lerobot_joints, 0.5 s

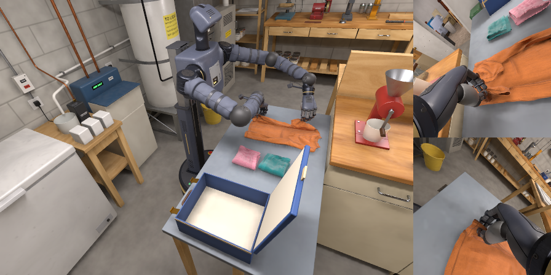R joints 77 18 -104 110 67 -42 8, 354 99 48, 0 0 -100, 0 100 0, 2, tips 16 41 122, 21 58 124, 4 58 125, -13 55 122, -27 57 109. L joints 73 32 -81 71 100 -56 -41, 622 100 88, 0 0 -100, -31 95 0, 0, tips 16 -41 122, 21 -57 124, 4 -57 125, -13 -54 122, -28 -55 109. Torso joints 692. Base. Camera 637 -1046 854, -39 66 -64, 89 45 -9
{"right_j1.pos": 76.6, "right_j2.pos": 17.8, "right_j3.pos": -103.7, "right_j4.pos": 109.9, "right_j5.pos": 66.7, "right_j6.pos": -41.5, "right_j7.pos": 8.2, "right_grip.pos": 2, "right_thumb_x.pos": 15.6, "right_thumb_y.pos": 41.4, "right_thumb_z.pos": 122.2, "right_index_x.pos": 21.0, "right_index_y.pos": 57.9, "right_index_z.pos": 124.0, "right_middle_x.pos": 3.8, "right_middle_y.pos": 58.2, "right_middle_z.pos": 124.6, "right_ring_x.pos": -12.7, "right_ring_y.pos": 55.4, "right_ring_z.pos": 121.9, "right_little_x.pos": -27.3, "right_little_y.pos": 57.5, "right_little_z.pos": 109.5, "left_j1.pos": 73.2, "left_j2.pos": 31.7, "left_j3.pos": -80.7, "left_j4.pos": 70.9, "left_j5.pos": 100.0, "left_j6.pos": -55.7, "left_j7.pos": -41.4, "left_grip.pos": 0, "left_thumb_x.pos": 15.6, "left_thumb_y.pos": -41.5, "left_thumb_z.pos": 122.1, "left_index_x.pos": 21.0, "left_index_y.pos": -56.7, "left_index_z.pos": 124.2, "left_middle_x.pos": 4.2, "left_middle_y.pos": -56.7, "left_middle_z.pos": 124.7, "left_ring_x.pos": -12.6, "left_ring_y.pos": -54.0, "left_ring_z.pos": 121.6, "left_little_x.pos": -27.7, "left_little_y.pos": -55.5, "left_little_z.pos": 109.3, "t1.pos": 692.0, "forward.pos": 0.0, "left.pos": 0.0, "turn_left.pos": 0.0}

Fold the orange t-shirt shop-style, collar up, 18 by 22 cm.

{"right_j1.pos": 76.3, "right_j2.pos": 19.1, "right_j3.pos": -103.8, "right_j4.pos": 110.8, "right_j5.pos": 66.1, "right_j6.pos": -40.8, "right_j7.pos": 7.9, "right_grip.pos": 0, "right_thumb_x.pos": 15.6, "right_thumb_y.pos": 42.0, "right_thumb_z.pos": 122.1, "right_index_x.pos": 20.9, "right_index_y.pos": 57.7, "right_index_z.pos": 124.1, "right_middle_x.pos": 3.8, "right_middle_y.pos": 58.2, "right_middle_z.pos": 124.7, "right_ring_x.pos": -12.7, "right_ring_y.pos": 56.1, "right_ring_z.pos": 121.9, "right_little_x.pos": -27.3, "right_little_y.pos": 58.0, "right_little_z.pos": 109.5, "left_j1.pos": 73.0, "left_j2.pos": 29.7, "left_j3.pos": -80.4, "left_j4.pos": 68.9, "left_j5.pos": 100.6, "left_j6.pos": -56.6, "left_j7.pos": -43.7, "left_grip.pos": 0, "left_thumb_x.pos": 15.7, "left_thumb_y.pos": -43.3, "left_thumb_z.pos": 121.5, "left_index_x.pos": 20.9, "left_index_y.pos": -55.1, "left_index_z.pos": 123.7, "left_middle_x.pos": 4.2, "left_middle_y.pos": -57.0, "left_middle_z.pos": 123.8, "left_ring_x.pos": -12.7, "left_ring_y.pos": -54.0, "left_ring_z.pos": 121.6, "left_little_x.pos": -27.6, "left_little_y.pos": -55.6, "left_little_z.pos": 109.3, "t1.pos": 692.0, "forward.pos": 0.0, "left.pos": 0.0, "turn_left.pos": 0.0}
